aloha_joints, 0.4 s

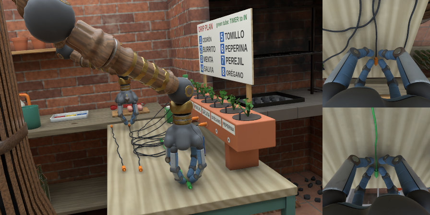R joints 64 59 -117 79 61 -61 77, 601 -414 21, -1 0 -100, 69 -73 -1, 26, tips 0 -22 179, 23 0 179, 0 23 179, -23 0 179. L joints 85 51 -124 103 42 -74 83, 466 353 43, -1 0 -100, -71 -70 0, 26, tips 0 23 179, 23 0 179, 0 -23 179, -23 0 179. Torso joints 644. Base. Camera 402 -1271 434, 15 97 -20, 98 -17 -9
[1.487, 0.891, -2.171, 1.805, 0.734, -1.288, 1.445, 0.13, 0.000, 0.023, 0.179, 0.023, 0.000, 0.179, 0.000, -0.023, 0.179, -0.023, 0.000, 0.179, 1.117, 1.025, -2.043, 1.373, 1.058, -1.067, 1.339, 0.13, 0.000, -0.022, 0.179, 0.023, 0.000, 0.179, 0.000, 0.023, 0.179, -0.023, 0.000, 0.179, 0.644, 0.000, 0.000, 0.000]

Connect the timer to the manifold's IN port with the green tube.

[1.484, 0.891, -2.169, 1.803, 0.735, -1.289, 1.445, 0.13, 0.000, 0.023, 0.178, 0.024, 0.000, 0.179, 0.000, -0.022, 0.179, -0.022, 0.000, 0.179, 1.109, 1.013, -2.042, 1.348, 1.053, -1.056, 1.331, 0.12, 0.000, -0.020, 0.179, 0.020, 0.000, 0.179, 0.000, 0.020, 0.179, -0.020, 0.000, 0.179, 0.644, 0.000, 0.000, 0.000]
